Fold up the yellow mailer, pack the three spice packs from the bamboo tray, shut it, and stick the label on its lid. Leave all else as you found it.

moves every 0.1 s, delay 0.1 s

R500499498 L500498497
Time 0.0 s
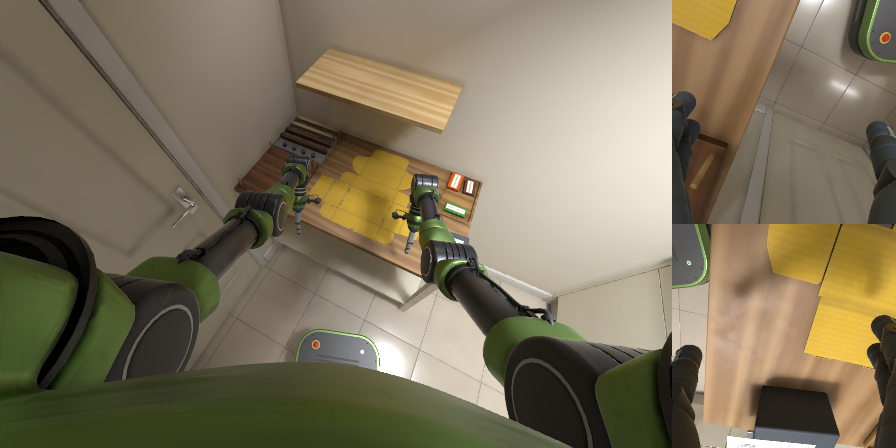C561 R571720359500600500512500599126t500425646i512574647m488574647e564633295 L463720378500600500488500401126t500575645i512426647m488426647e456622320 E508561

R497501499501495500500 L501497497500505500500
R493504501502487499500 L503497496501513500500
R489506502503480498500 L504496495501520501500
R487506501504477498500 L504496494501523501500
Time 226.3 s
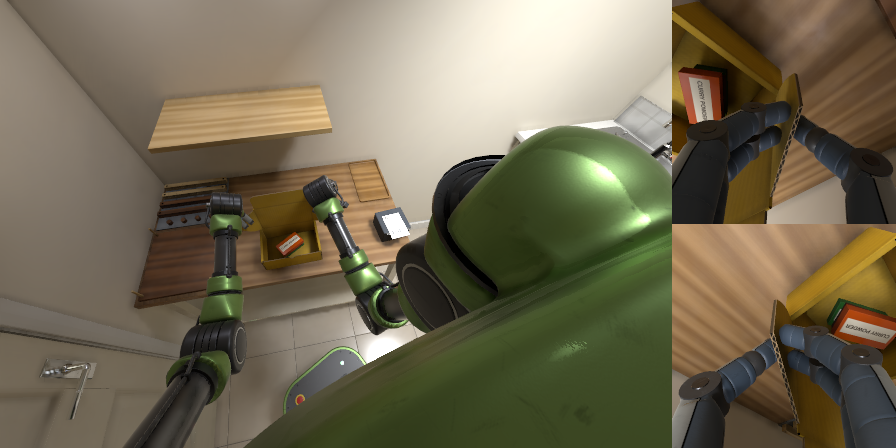C557 R485682385482597517455507411000t500491645i512505645m488508646e528655289 L417682370508597523421492561000t500511645i512497644m488493646e440637262 E463556

R493501490498523508500 L511501493502477491500i500503499m500505498
R493500489498523508500m500495498 L511500493501477491500
R492500488498523509500 L512500492501477491500
R492500489497523509500 L512501493501477491500i500505498
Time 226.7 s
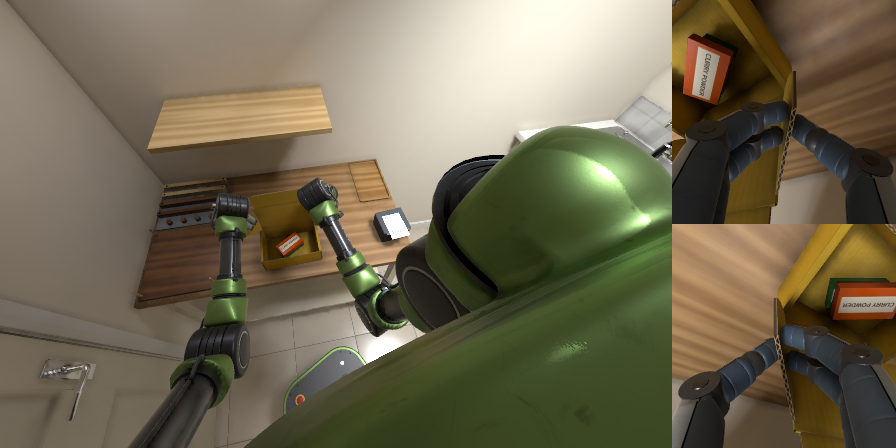C557 R483683382478595520432500426000t500491645i512505645m488507646e528655287 L421683368511595528407500537000t500511645i512496645m488494646e442638260 E463556

R491501489497523509500 L512501494501477491500
R491501490497523509500 L512501494501477490500
R491502490497523509500 L512502494500477490500
R491502490496523510500t500511495i500493497 L513502494500477489500
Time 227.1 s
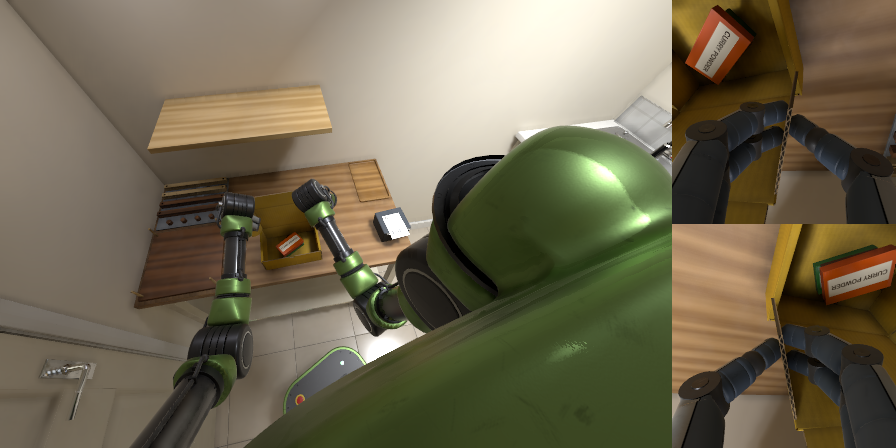C557 R481684379474594524416490447000t500491645i512505646m488507646e527655288 L424683366513594533401510511000t500511645i512496645m488494646e444638260 E463556

R490503490496522510500 L513503494500478489500
R489505487496519509500 L515506492500481490500i500507497m500503499
R489509483498516507500 L517510488501484492500
R494516478505510506500 L515517482507490496500
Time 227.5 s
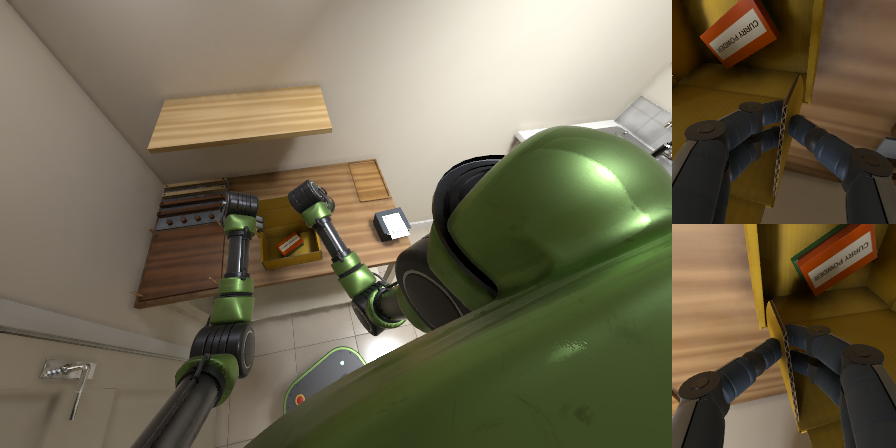C557 R478685375470592527407478470000t500491645i512507646m488507646e526655288 L428684365515592537403522486000t500510644i512495646m488495646e445638261 E463556

R500522475514505506500t500509496i500490495 L511523477515495500500t500492497i500509495m500502499
R504524476520501506500 L506526475521499503500
R505525479523500506500 L504526478523501505500t500493498i500511494
R505524483524499505500 L502525482524501505500
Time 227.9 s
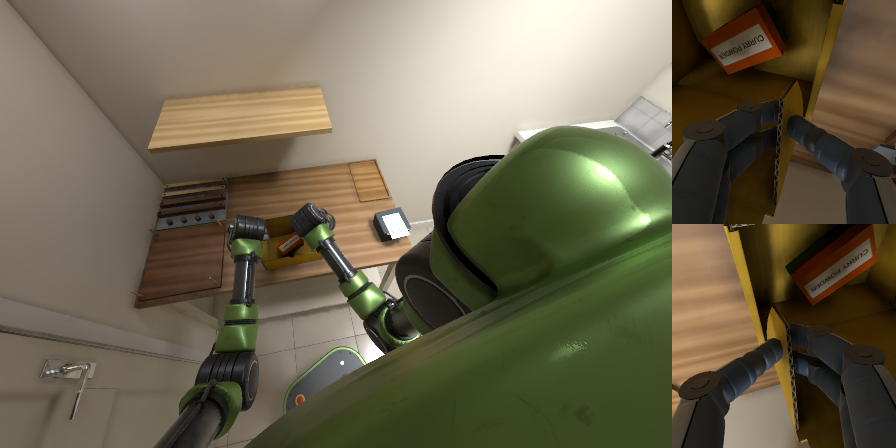C557 R478693368465582545407476472000t500492644i512508647m488507646e536657274 L431692358511582556404524485000t500510644i512493646m488495646e447648244 E463556

R505524486524499505500 L501525485524501505500
R504524488524499504500t500508497i500488494m500496499 L501525487524501506500
R503523489523499504500 L502524489523502506500
R502516492517498503500 L503518492516502504500
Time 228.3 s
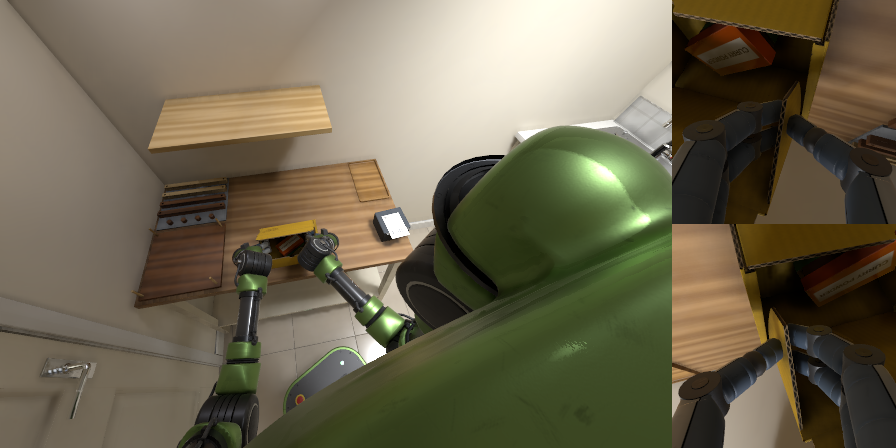C557 R479699365462567564408479467000t500492644i512507646m488507646e545656265 L431699355507567574403520490000t500509644i512494645m488493646e449653231 E463556

R501509495
hold
L502502499501500500500t500494498i500511494
hold
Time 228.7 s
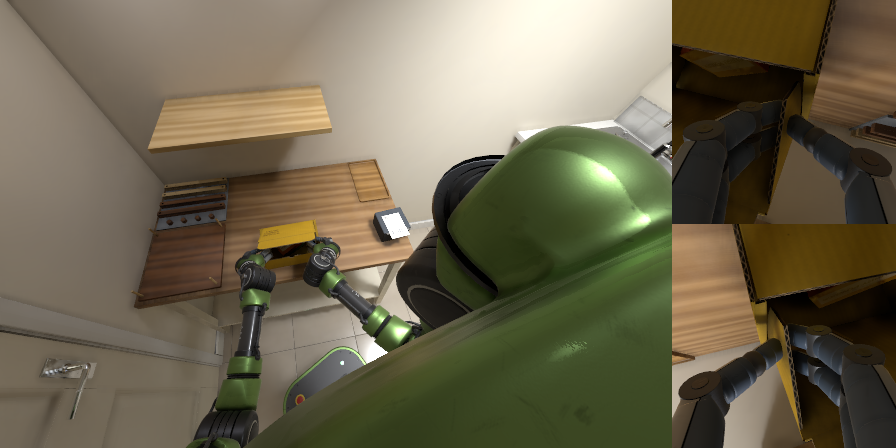C557 R480702364459558571409481463000t500492644i512507646m488507646e550655261 L431702353506559581402519494000t500509644i512494645m488494646e449655224 E463556

hold
L501501499500501500500
hold
hold
hold
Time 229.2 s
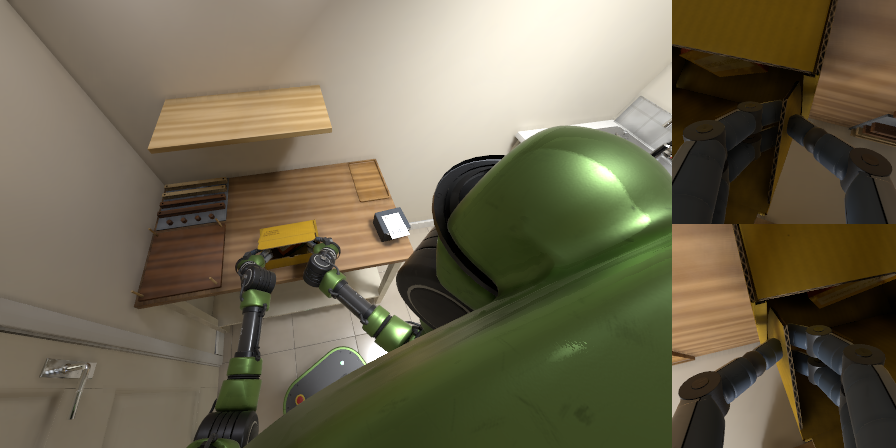C557 R480702364459558570409481463000t500492645i512507646m488507646e551655261 L431702353506558581402519494000t500510644i512494645m488494646e449655223 E463556

Rt500504499i500494497m500498499
Rt500501500i500499500m500499500
Rt500498500i500502500m500502500
Rt500497500i500503500m500503500 Li500512494m500502500
Rt500496500i500504500m500504500
Rt500492500i500509500m500509500
Rt500482500i500516500m500516500 L502500499
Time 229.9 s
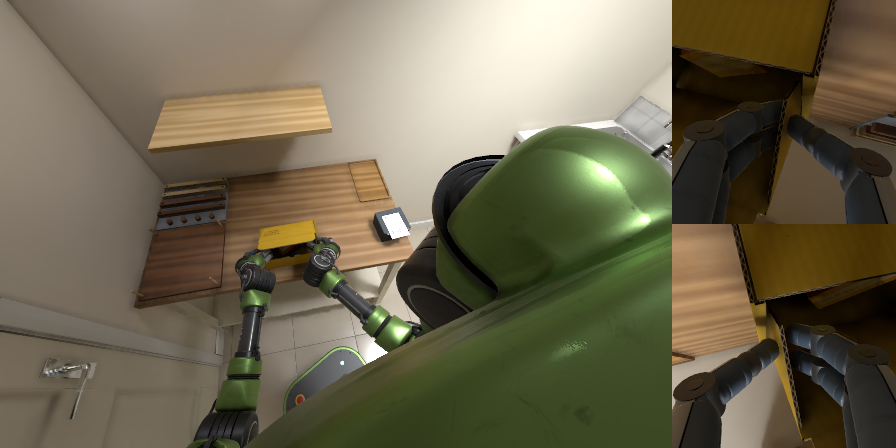C557 R480702364459558570409481463006t500487645i512511647m488511646e551655261 L431702353506558581402519494000t500510644i512494645m488493646e449655223 E463556

Rt500471499i500523500m500523500
Rt500472499i500525500m500525500
Rt500484500
Rt500495501
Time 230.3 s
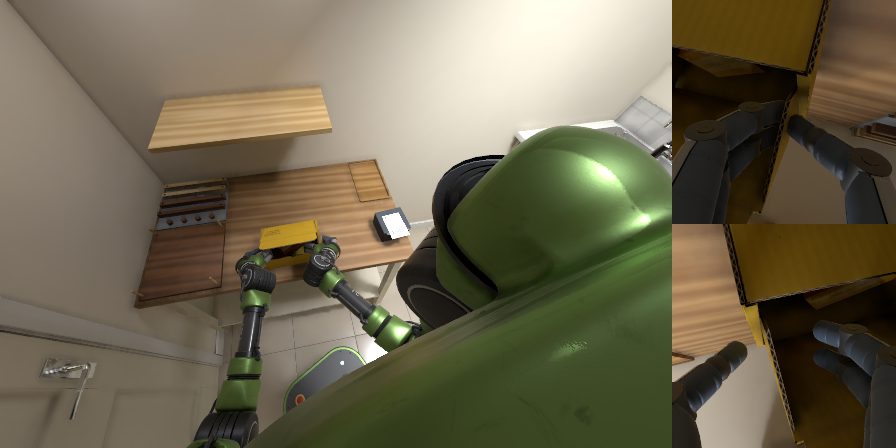C557 R480702364459558570409481463058t500459645i512534647m488534647e551655261 L431702353506558581402519494000t500510644i512495645m488493647e449655223 E463556

Rt500501501
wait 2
R502498497
R504496493501500499500
R506493488501499498500
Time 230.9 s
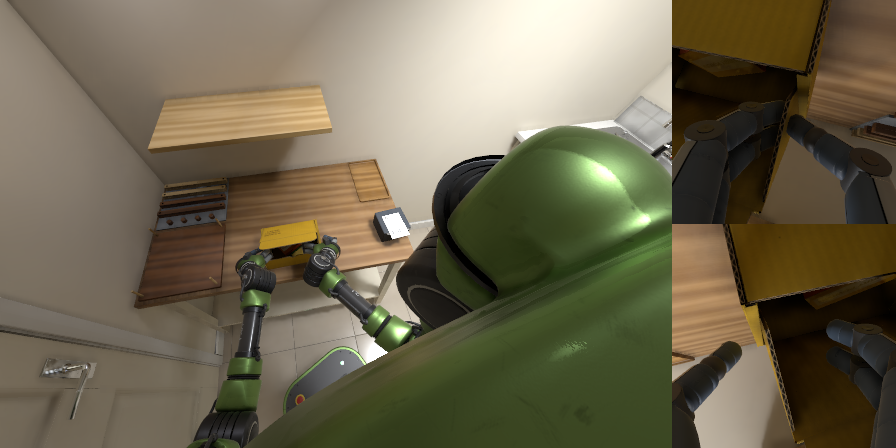C557 R480702364459558570409481463066t500458646i512541646m488541646e551655261 L431702353506558581402519494000t500510644i512495645m488493647e449655223 E463556

R508490485501499498500
R511486480500498498500
R513482474499497498500
R514477467496493498500
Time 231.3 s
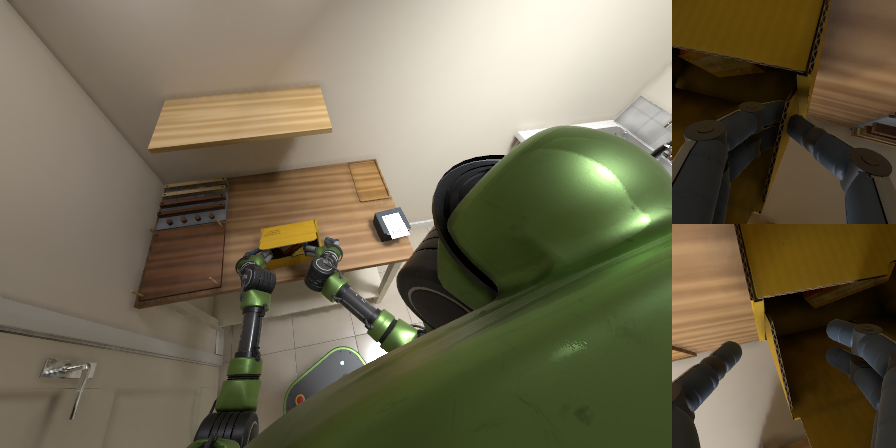C557 R482699359460559570409484462066t500458646i512541646m488541646e555654258 L432702353506558581402519494000t500510644i512495645m488493647e449655223 E463556

R512471462492488497500 Lt500495498i500510494m500504498
R509464462489484497500
R504457466488482497500
R497451480488482498500
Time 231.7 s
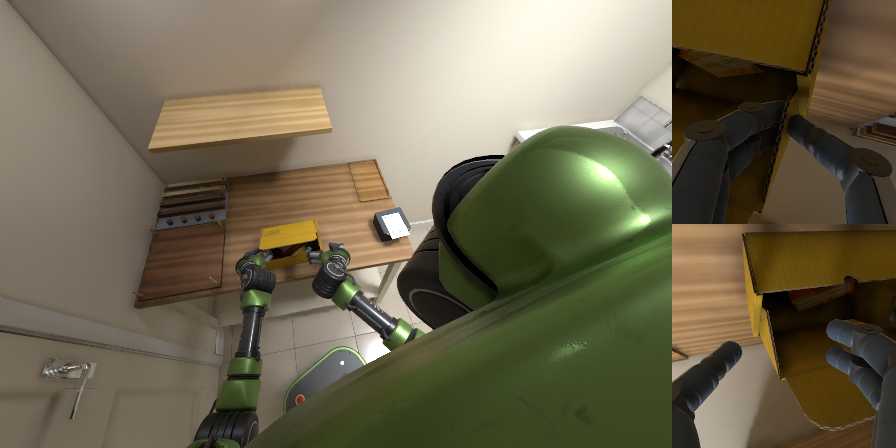C557 R486691347454565560414483453066t500458646i512541646m488541646e564650252 L431702353506558581402519494000t500510644i512495645m488493647e449655223 E463556

R488448501488481499500
R479455522489482500500
R472470540490482501500
R468489550491483501500
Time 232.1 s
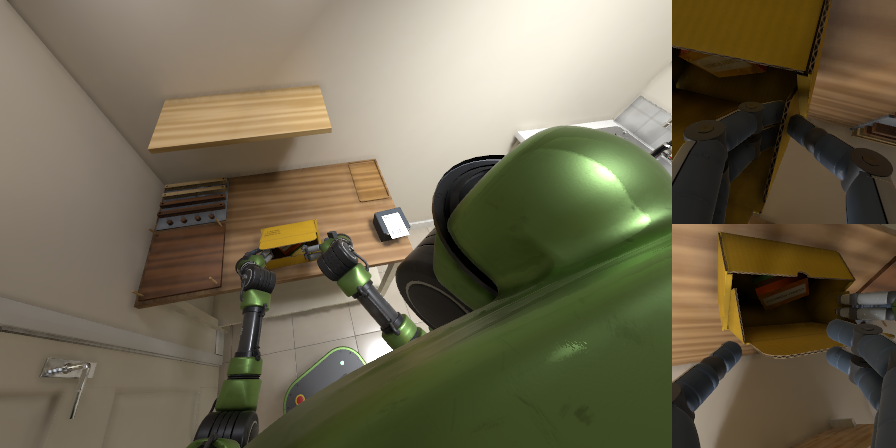C557 R483674345445573540425477438066t500458646i512541646m488541646e557652251 L431702353506558581402519494000t500510644i512495645m488493646e449655224 E463556

R466506553492485501500
R467518552493486501500
R468526550494487501500
R469531549494487500500
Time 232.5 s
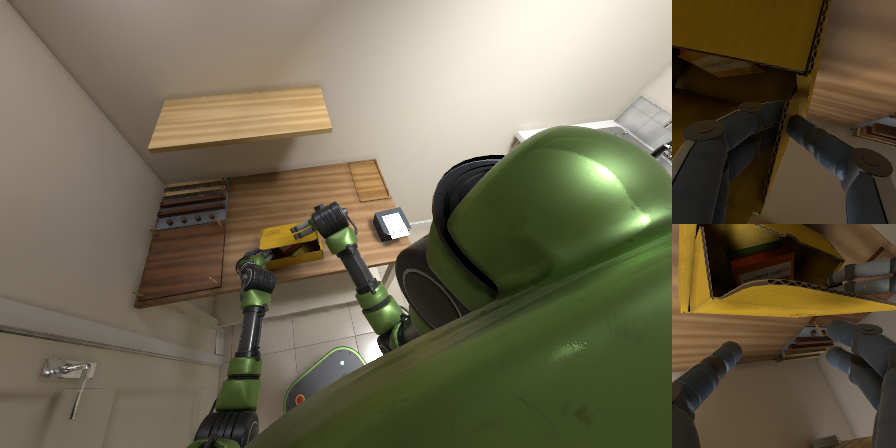C557 R471674361438576521438469428066t500458646i512541646m488541646e539657269 L432702353506558581402519494000t500510644i512495645m488493646e449655223 E463556

R469535547494488500500
R470536544494488500500
R472537540494488500500
R477534531494488500500
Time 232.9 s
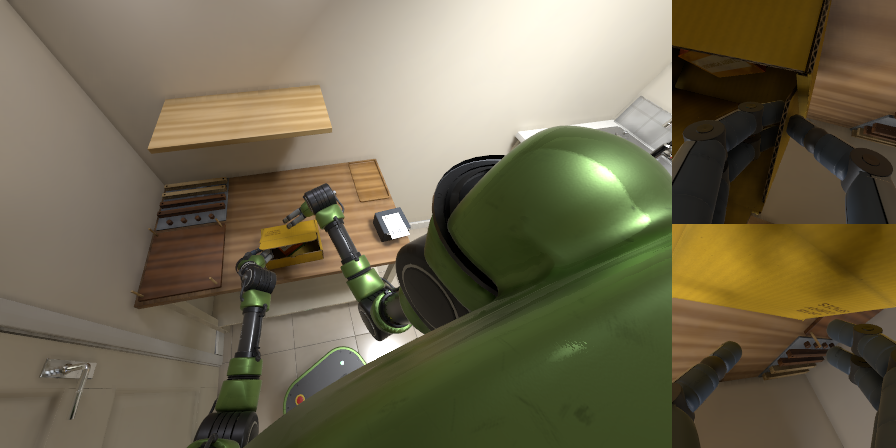C557 R460686378436577505450463422066t500458646i512541646m488541646e529655288 L432702353506558581402519494000t500510644i512495645m488493646e449655223 E463556

R484530518495490500500
R492525505497494500500
R498519496
R501513493500499500500
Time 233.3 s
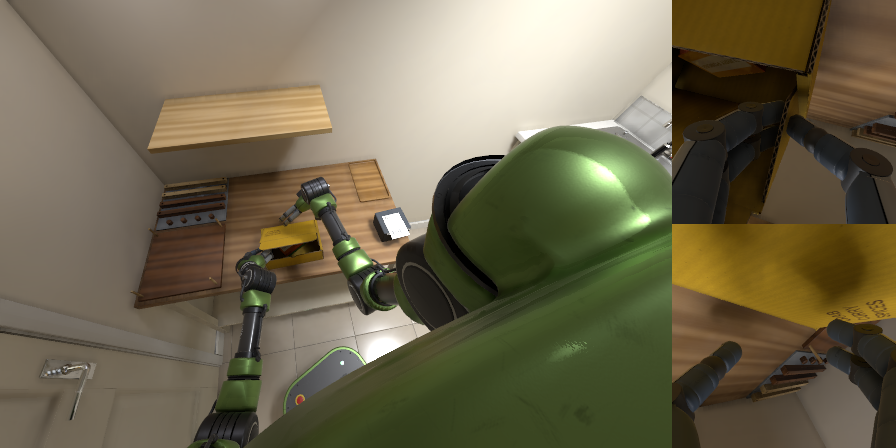C557 R454696385436576492460457419066t500458646i512541646m488541646e523652299 L432702352506558581402519494000t500510644i512495645m488493646e450655222 E463556

R501507494
hold
hold
hold
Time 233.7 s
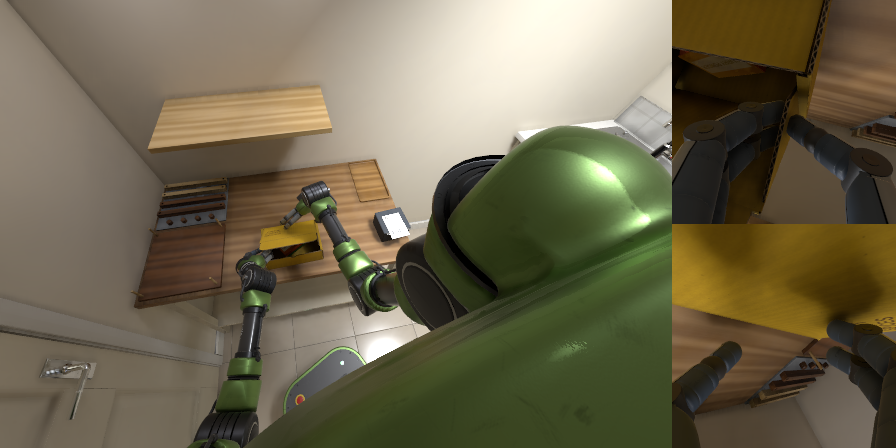C557 R454700384436576491461457419066t500458646i512541646m488541646e523652298 L432702353506558581402519494000t500510644i512495645m488493646e449655223 E463556

Lt500496499i500508496m500502499
Lt500499500i500503499m500501500
Lt500501500i500499500m500499500
Lt500502500i500498500m500498500
Lt500503500i500497500m500497500
Ri500501501 Lt500504500i500496500m500495500
Lt500508501i500491501m500491500
Lt500506501
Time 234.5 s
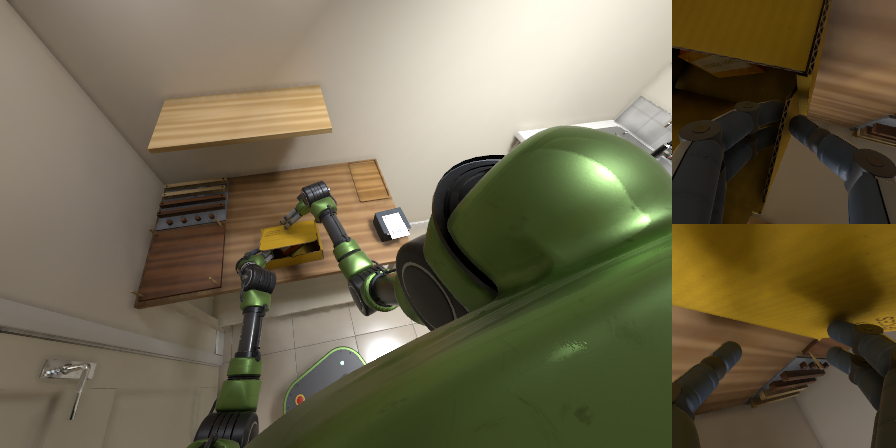C557 R454700384436576491461457419066t500458646i512541646m488541646e523652298 L432702353506558581402519494005t500513644i512492645m488490647e449655223 E463556

Ri500500501 Li500493501
hold
hold
hold
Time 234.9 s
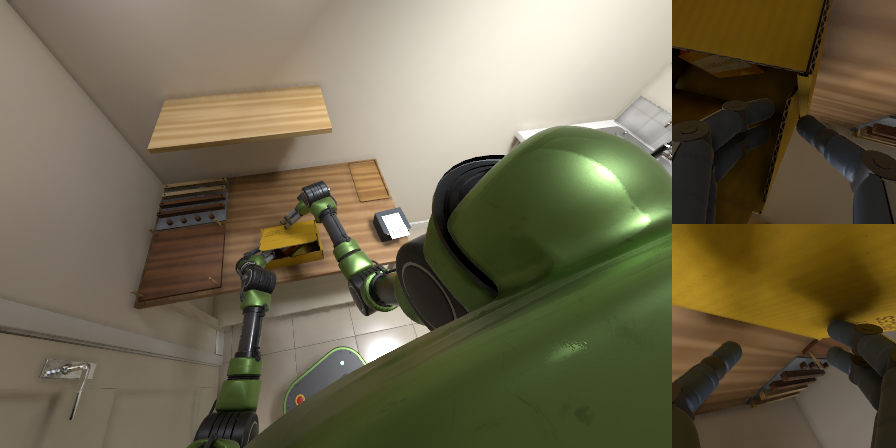C557 R454700384436576491461457419066t500458646i512541647m488541646e523652298 L432702353506558581402519494019t500519645i512483646m488482647e449655223 E463556

L500499498i500499500
L501497494500500501500
L501494488500500502500
L501491483500501502500
Ri500500499 L500489479500501502500
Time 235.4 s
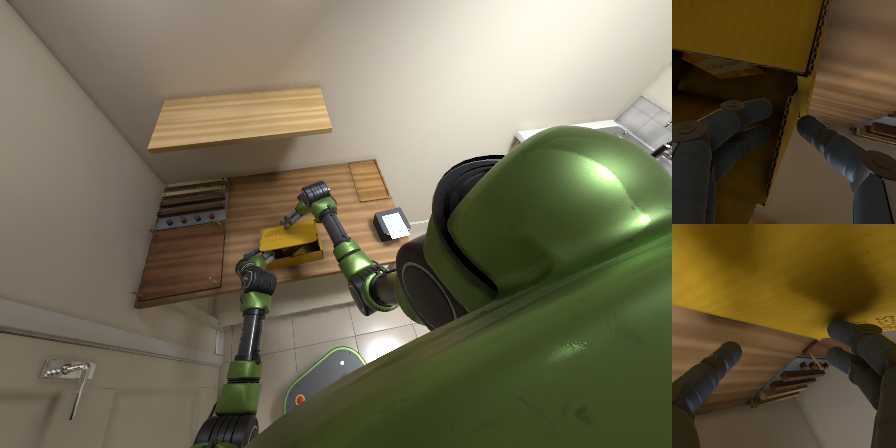C557 R454700384436576491461457419066t500458646i512541647m488541646e523652298 L432701350506559581402517494019t500519645i512482646m488482647e449655221 E463556

L498489471499503503500
L497491464498506504500
L497501459495511507500
L500511457493516509500
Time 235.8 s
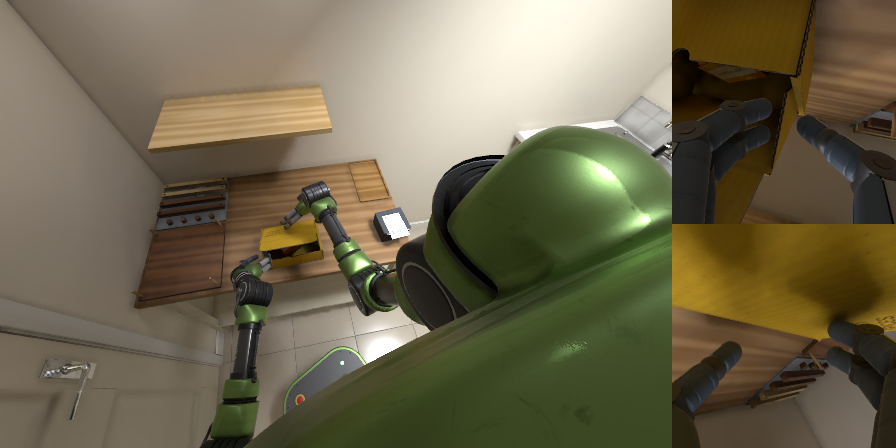C557 R454700384436576491461457419066t500458646i512541646m488541646e523652298 L432698341507560579401514499019t500519645i512482646m488482647e450656212 E463556

Ri500500501 L505518458492519510500
R500500498 L510519460492520511500
L516516463492520511500
R500501498 L520512467493520511500
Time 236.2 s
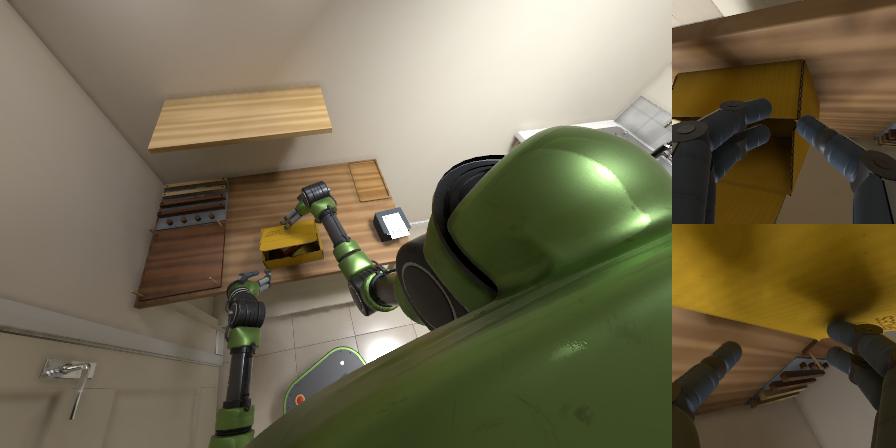C557 R454700384436576491461457419066t500458646i512541646m488541646e523652299 L434704327516569571402503519020t500519645i512482646m488482647e451657200 E463556

R502504495 L524507472493521511500
R503507493500499500500 L526502478493521511500
R504510491 L528498484493521511500
R504511491 L530494490493521511500
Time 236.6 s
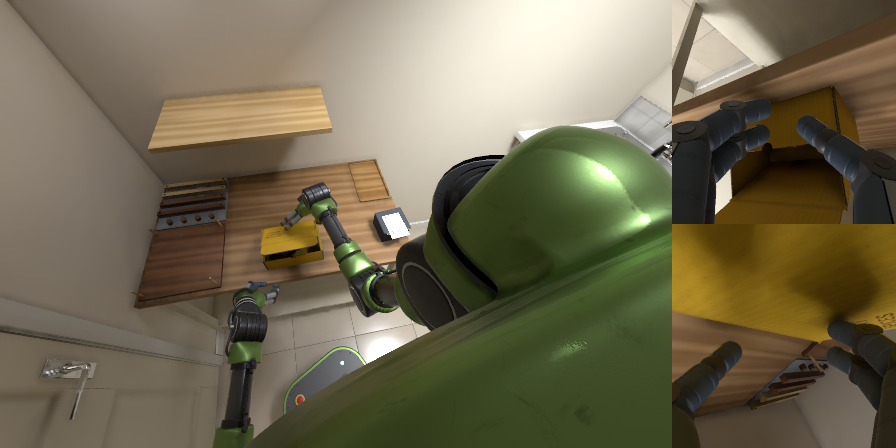C557 R454701383436576490461457419066t500458646i512541647m488541646e524652298 L442706318522578559410493543020t500519645i512482646m488482647e451656192 E463556

R503512491 L531492495493521511500
R503512492 L532490498493521511500
L533488501493521510500
Ri500499500 L533487504493521510500
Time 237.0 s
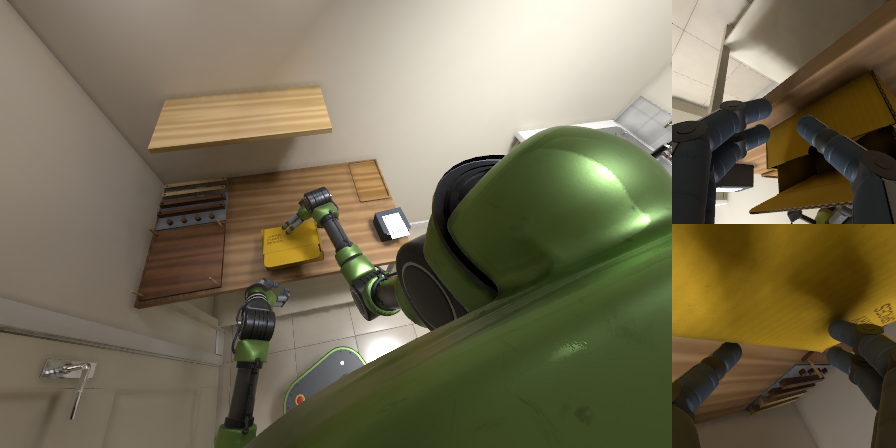C557 R455704381436576490461457419066t500458646i512542647m488541646e525653296 L453704316524585546425486564020t500519645i512482646m488482647e450656192 E463556

R501502497 L533487507493521510500
Ri500498500 L532487508493521511500
L531487510494521510500
L528488510494519509500
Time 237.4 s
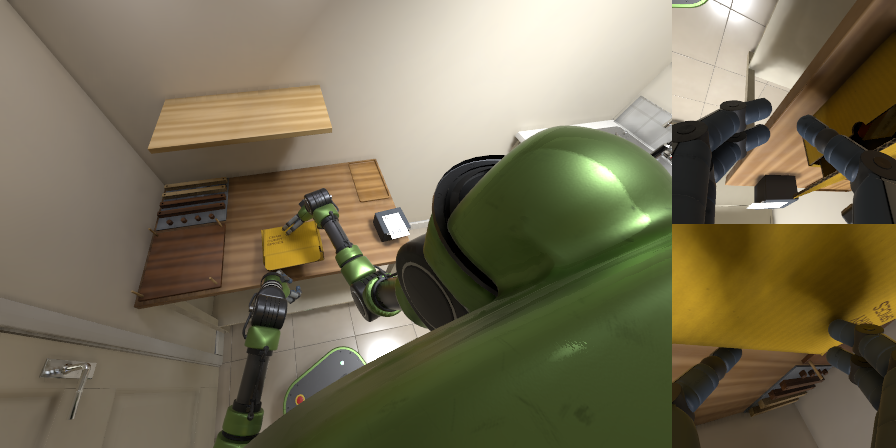C557 R455705381436576490461457419066t500458646i512542647m488541646e525653296 L464700318523592533445484582020t500519645i512482646m488482647e449657199 E463556

L520491507496513506500
Ri500498500 L510495503498507503500
hold
Ri500497500
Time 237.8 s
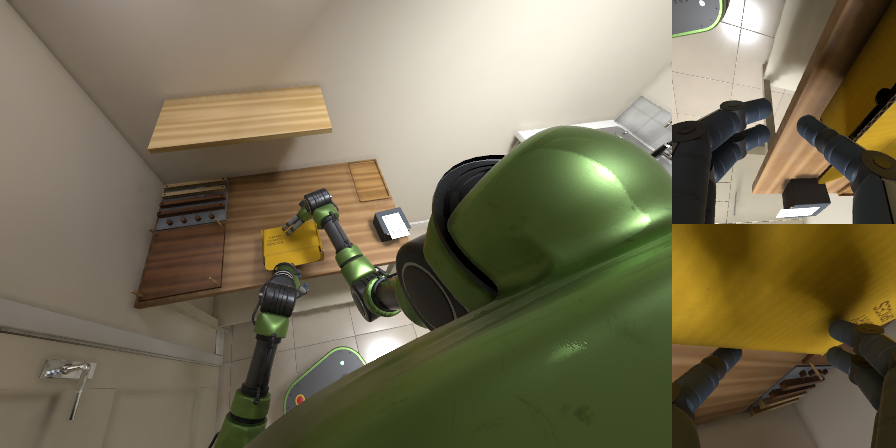C557 R455705381436576490461456419066t500458646i512542647m488541646e525653295 L470697321521595525458485590020t500519645i512482646m488482647e450657206 E463556

hold
hold
Ri500497500
hold
L501500500
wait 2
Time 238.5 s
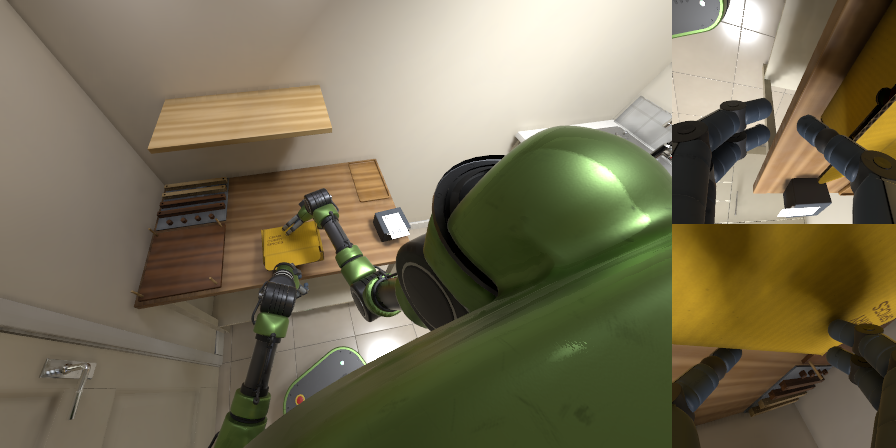C557 R455705381436576490461457419066t500458646i512542647m488541646e525653295 L470698321521594525458485590020t500519645i512482646m488482647e450657206 E463556

L500500500
Ri500496500
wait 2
R500501497 L498500505
R499501496500500499500 L497501510
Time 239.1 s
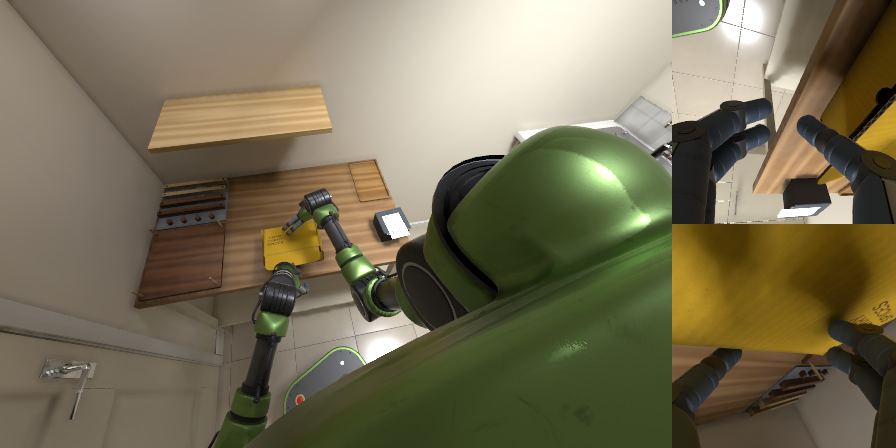C557 R455705381436576490461457419066t500458646i512541647m488541646e525653295 L470698322521594525458485590020t500519645i512482646m488482647e450657207 E463556

R499501496499501499500 L496503514
R499500498498503499500 L496506514
R498499500495507499500 L497509511501499501500
R496498501491511498500 L498509508502499501500
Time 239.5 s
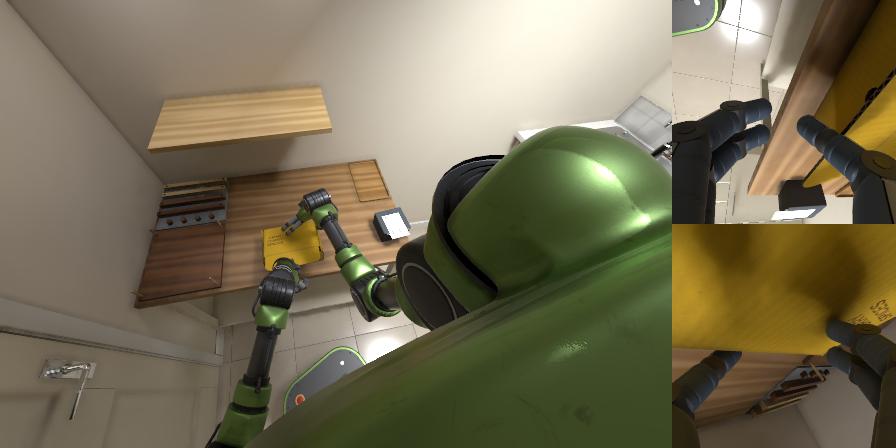C557 R455705380436576490459455420066t500457646i512539646m488541646e525653295 L468699326521594525458485590019t500518645i512482646m488482647e451657210 E463556

R495497502488514498500i500501500 L498509508504500501500
R496498502487515498500i500502500 L498510509505500501500t500505501
R497499502489513498500t500504499i500503500 L497509513507500501500t500508502
R498500499491510498500t500507499 L497506516508500502500t500510503
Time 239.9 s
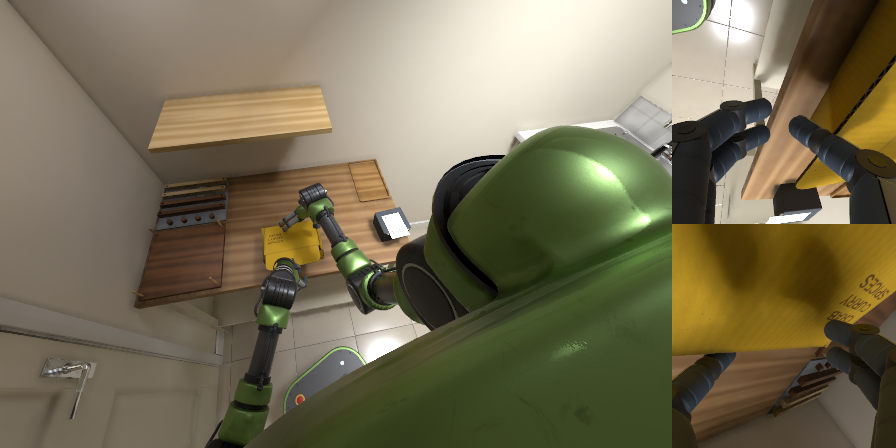C557 R453704383436576491447448433070t500452646i512539647m488541646e522652300 L468703329519593530458480589012t500512643i512482646m488482647e451657211 E463556

R499501497493507499500t500509500 L497504519509501502500t500513504
R500502494494505499500t500512500 L497502520510501502500t500516505
R500503492t500516500 L497502522511501502500t500520506
Rt500518500 L497502523512500502500t500523506
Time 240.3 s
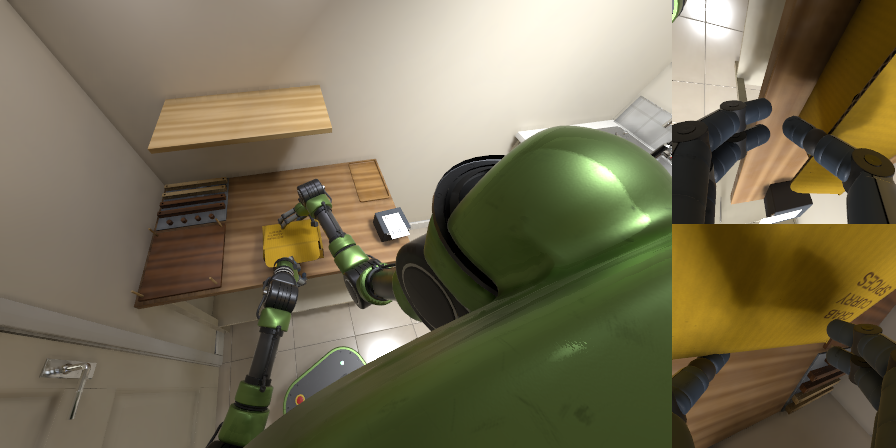C557 R453703384436576491443445440073t500450645i512541647m488541646e521651303 L466704334517590540459470586012t500512643i512482646m488482647e451657210 E463556

Rt500514500 L497502520511500502500t500517504
R501502495499500499500t500506500i500492500m500496500 L497500519510501502500
Rt500507499i500486500m500492500 L496499518509501502500
R500502495501499499500m500493500 L496499518508501502500t500506500
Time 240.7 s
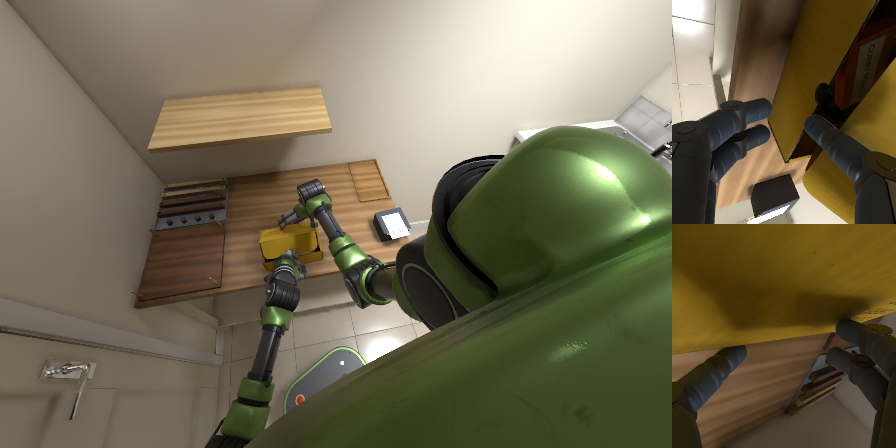C557 R453703383435576490442443442064t500462645i512547646m488538646e520650302 L465705341514584552460457581027t500526648i512482646m488482647e451656213 E463556

Rt500504499i500488500m500497500 L496499518507500502500t500504500
R501503495503498499500t500501500i500491500m500502500 L497499517507500502500t500502500
R503504493506493500500t500499500i500493500m500503500 L498500510t500501500
R504506491511487500500t500498500m500504500 L500500502t500501500
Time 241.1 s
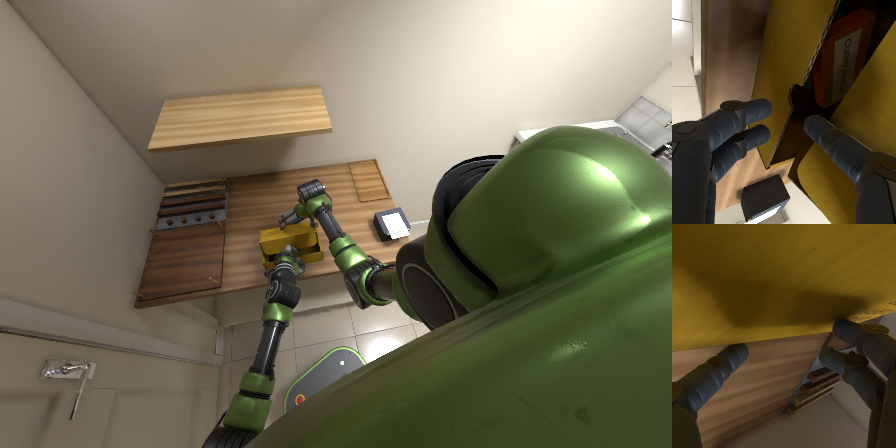C557 R453703383435575490444444439060t500463645i512545646m488536646e521651301 L463706347512581557461451578024t500524647i512482646m488482647e452656216 E463556

R506507490514484500500t500497500i500494500 L501500495502500500500t500501500
R506505491515483501500m500503500 L502502492t500501500
R505505492511488500500t500496500i500496500m500503500 Lt500501500
Ri500495500 Lt500501500
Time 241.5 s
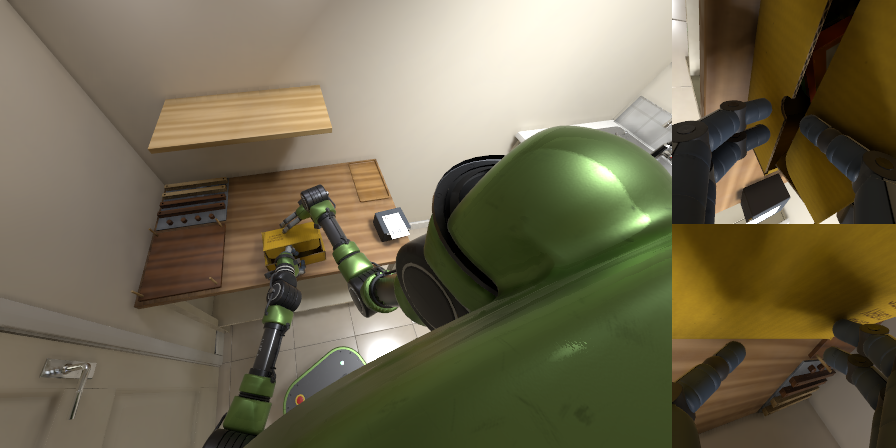C557 R454703381435575491455452424064t500461645i512545646m488539646e523652298 L464706345512580559461450577021t500521646i512482646m488482647e452656215 E463556

Rt500498501i500494501 L499499500
Ri500494501 Lt500502501
Ri500493501
Ri500492501 Lt500504501
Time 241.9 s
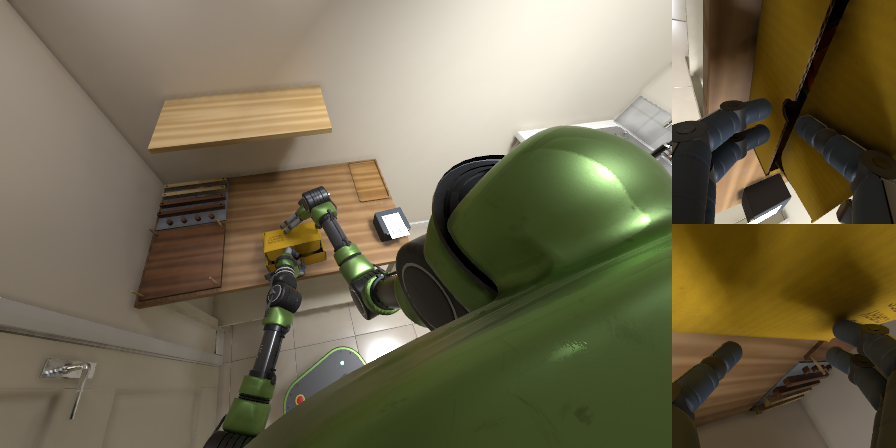C557 R454703381435575491458454422067t500458646i512545646m488540646e524653297 L464707345512580559461449577018t500518645i512482646m488482647e451656214 E463556

R502506495i500491501 Lt500505501
R503508492i500490501 L501500500
R504511488501498499500 L501502499t500506501
R504515487i500490500 L502502497
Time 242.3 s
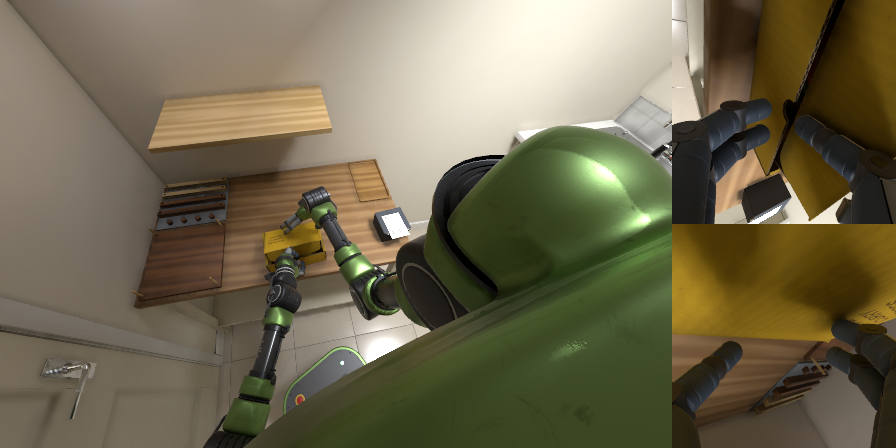C557 R454703381435575491458454422066t500458646i512543647m488540646e524653296 L464707344512580559461450577018t500517645i512482646m488482647e451656214 E463556

R505519487501498498500i500490500 L502501496t500507501
R505521488 L503496492
R505522489 L505492487t500509502
R504518491i500492500 L506487483
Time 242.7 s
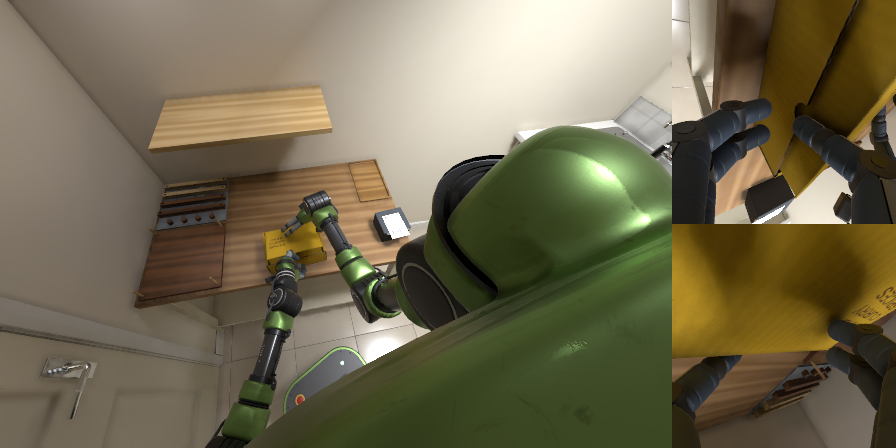C557 R455707379435575490458454422066t500457646i512541647m488540646e525654295 L465707342512580559461449577019t500518645i512482646m488482647e451657211 E463556

L507485479
L506485481t500499500
Rt500501499 L504488484t500496499
L502492490t500495499
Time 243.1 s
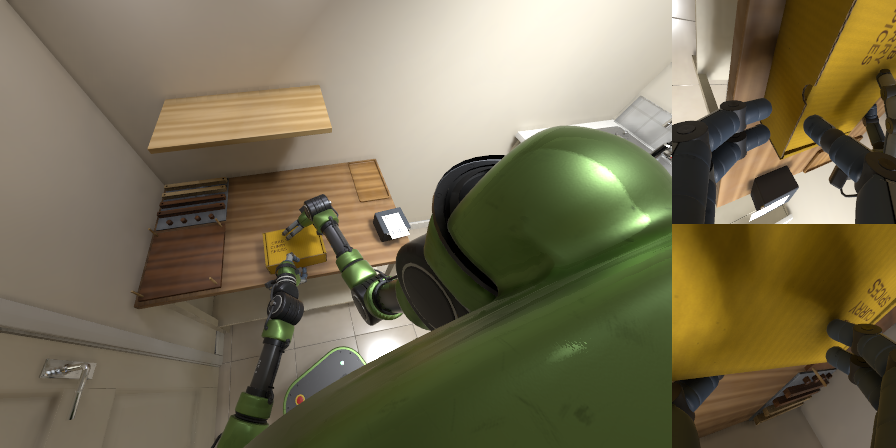C557 R455709378435576490459454421066t500457646i512541647m488540646e526654294 L467703336512580559461449577024t500523646i512482646m488482647e450657206 E463556

hold
R501504497
hold
hold
R500496501i500490499m500492500
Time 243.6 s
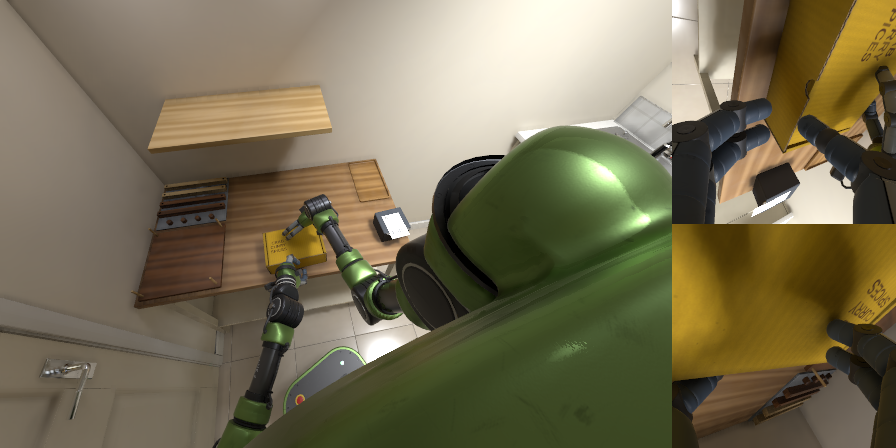C557 R455709378435576490459454421066t500457645i512541647m488540646e525654294 L467701334512580559461450577020t500519646i512482646m488482647e450657204 E463556

R499487505t500500501i500487500m500488501
R499474507i500488500
R502464506501501500500i500488500m500488500
R517462501498507503500
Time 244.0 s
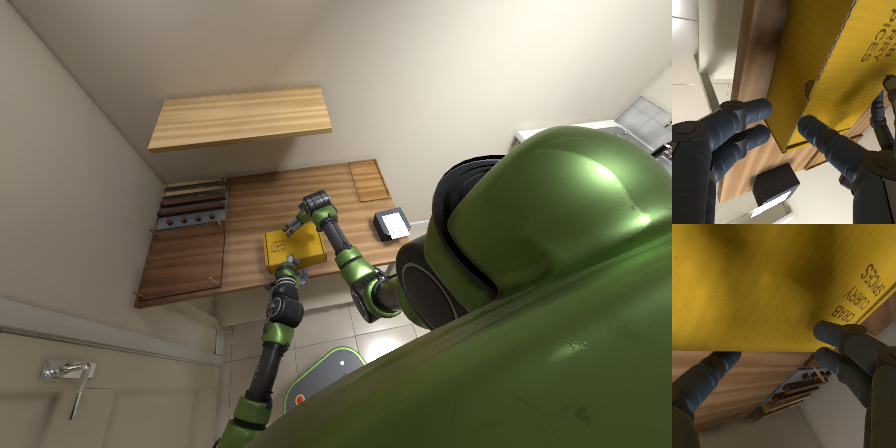C557 R455704379436576490458455421056t500457646i512530647m488530647e525653295 L467701334512580559461450577020t500519646i512482646m488482647e450657204 E463556

R533465498496513506500t500514498i500492498m500492498
R547473495494517509500t500503500i500498500m500497500
R552479493494519510500t500509499i500496500m500496500 L501499499
R555486492493519511500t500512500
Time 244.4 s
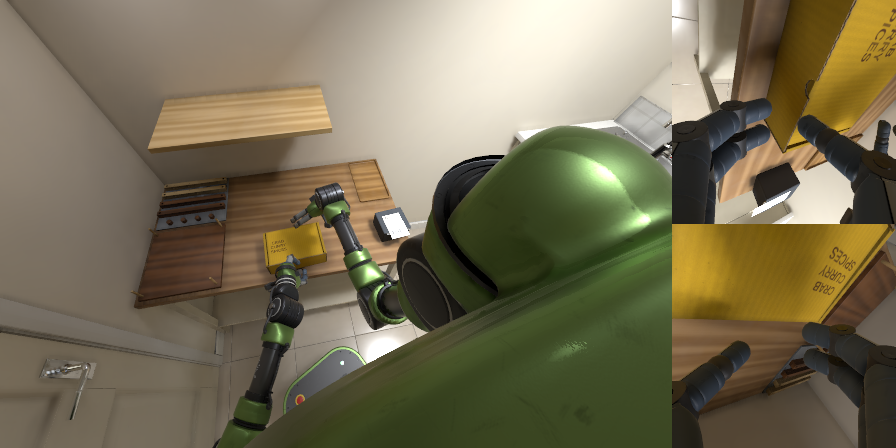C557 R466693379430571497451448430041t500464645i512522646m488522646e529655291 L467701334513580559461450577020t500519646i512482646m488482647e450657204 E463556

R555491491493520511500t500512500
R555494490492520511500t500512500
R555496489492520510500t500508498i500492498m500492498
R555497489492520510500t500518493i500484495m500484495
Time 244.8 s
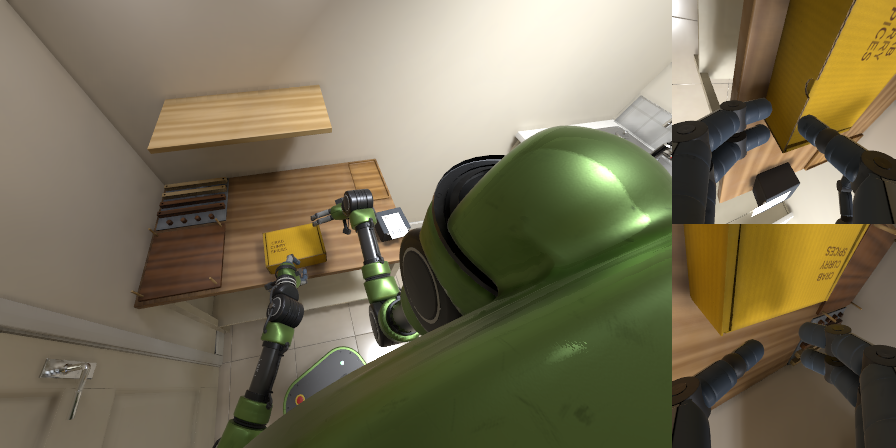C557 R485690377422562508444436448026t500477645i512520646m488520646e535656281 L467701334513580559461450577020t500519646i512482646m488482647e450657204 E463556

R555498488492519510500t500502500i500499500m500499500
R555499488493520510500t500497502i500506502m500505502
R555499488493520510500
R555499488493520510500
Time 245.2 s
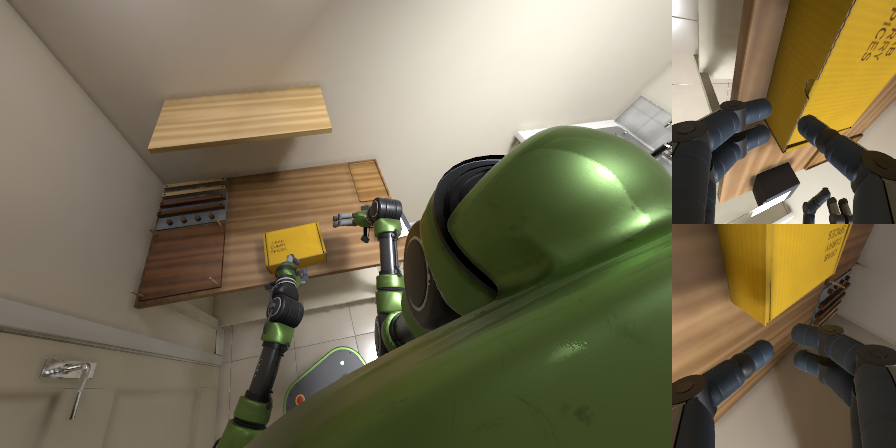C557 R506689374418552524442424471020t500481645i512517646m488517646e536657270 L467701335513580559461450577020t500519646i512482646m488482647e450657204 E463556

R554500488492520510500
R554500488492520510500m500501500
R554500487493520510500m500501500
R554500487493520510500
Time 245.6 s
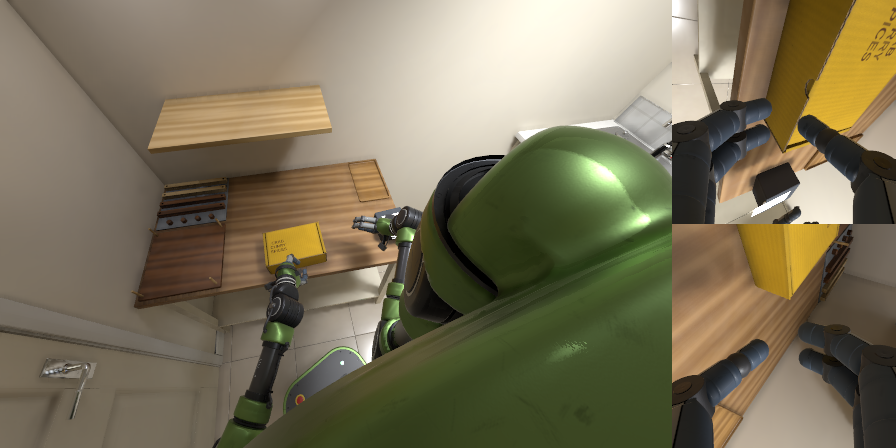C557 R522689371419546537447416489023t500479645i512519647m488519647e535656266 L467701335513580559461450577020t500519646i512482646m488482647e450657204 E463556

R554501487493520510500
R554501487493520510500
R554500487493520510500
R554500487493520510500
